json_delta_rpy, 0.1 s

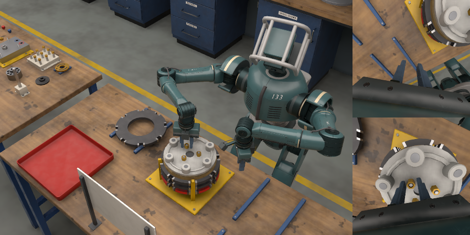R 440 -178 184, 0 0 -100, -53 85 0, 29. L 420 91 232, 0 1 -100, -73 -69 0, 29. Base. Camera 1380 627 1490, -54 -50 -68, -65 76 -3

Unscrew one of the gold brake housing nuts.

{"right": {"rotation": {"roll": 0.1, "pitch": 0.0, "yaw": -12.8}}}
